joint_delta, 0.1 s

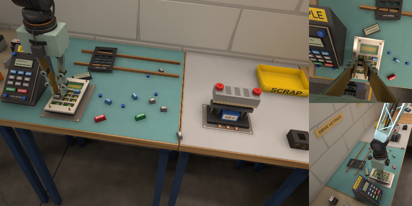R joints 6 31 130 0 19 -6, 594 -57 63, 0 0 -100, 0 -100 0, 21. Torso joints 146. Camera -35 -448 669, 71 5 -70, 13 -99 6

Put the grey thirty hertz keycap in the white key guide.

R500500500500500500515
